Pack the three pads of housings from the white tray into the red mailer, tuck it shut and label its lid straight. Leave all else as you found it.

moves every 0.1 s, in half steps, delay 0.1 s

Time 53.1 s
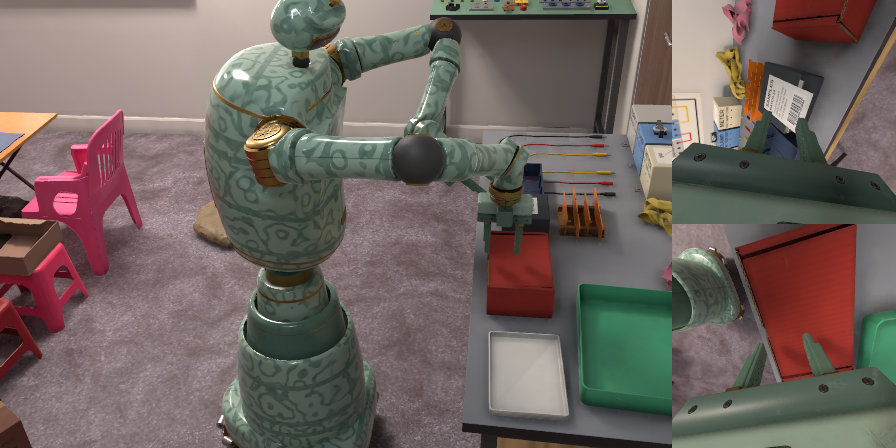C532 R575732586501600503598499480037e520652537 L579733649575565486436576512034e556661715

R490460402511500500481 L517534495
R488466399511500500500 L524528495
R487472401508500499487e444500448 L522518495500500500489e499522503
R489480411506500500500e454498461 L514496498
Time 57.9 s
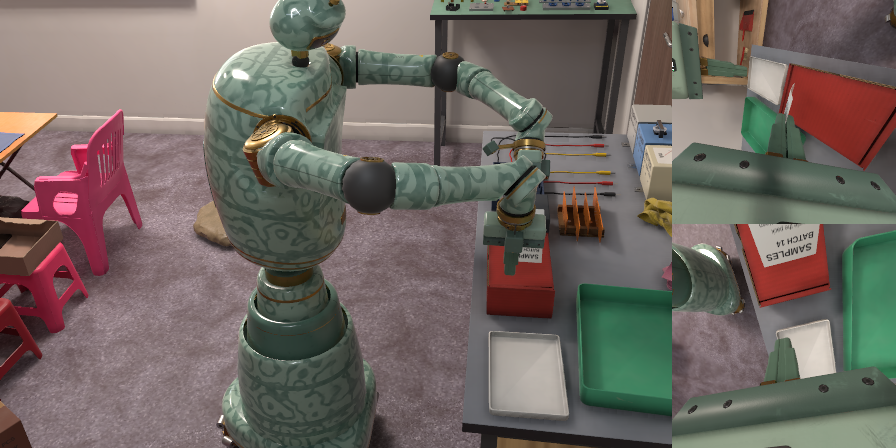C532 R572721552503599513598500480000e503652519 L586715590486570430514571569000e557671690

R502500504 L498540501e499516498
R513506521 L499548507
R526510541 L502542516497500499500
R538516560 L505540524496500500500
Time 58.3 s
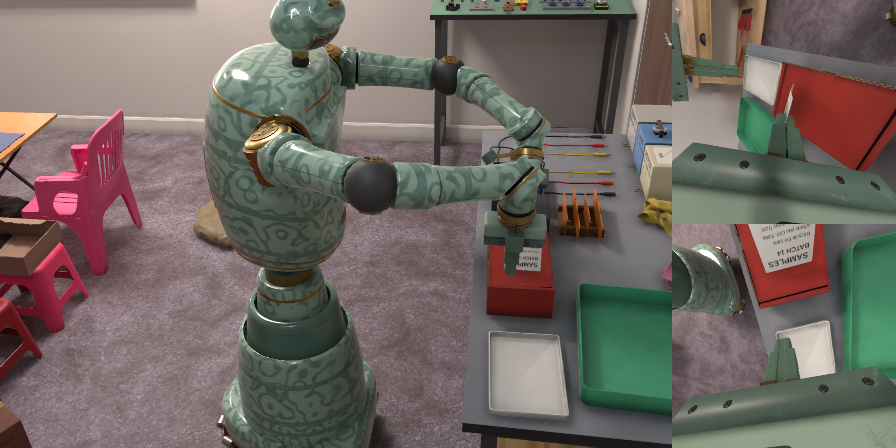C532 R574722555503599514598500480000e507653522 L586723590486570430513571569000e557676691

R542520571 L504536526492500501500
R538526575 L504536524490500502500
R532528573499500498500 L503538523490500502500
R522526564 L502540516490500502500
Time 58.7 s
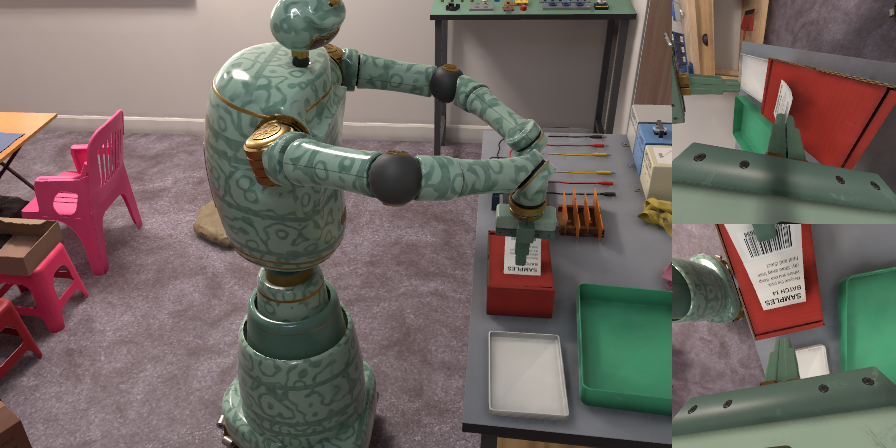C532 R582727570502599514598501480000e518656532 L587731596485566426513575565000e556684696

R512522551 L501538513490500502500
R505512528 L500524506
R502504510
hold
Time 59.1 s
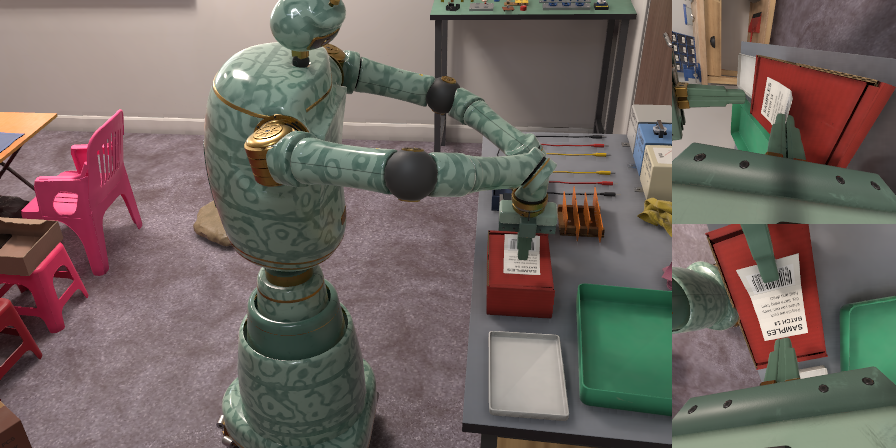C532 R584731579502599514598500480000e521657537 L588738598485562423512579560000e555690697

L498498501
R498502501500498500500
R501516508e506502508
R502530514
